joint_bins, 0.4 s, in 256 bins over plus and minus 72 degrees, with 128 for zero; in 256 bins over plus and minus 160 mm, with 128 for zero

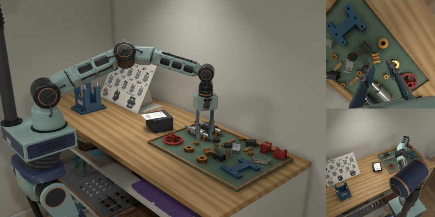R joints 14 66 -45 52 42 75 67, 594 -351 110, 0 0 -100, -90 44 0, 42. Torso joints 421. Base. Camera -527 -1440 830, 59 72 -36, 77 -63 -1

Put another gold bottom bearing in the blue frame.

136 135 127 112 129 134 135 77 128 128 128 128
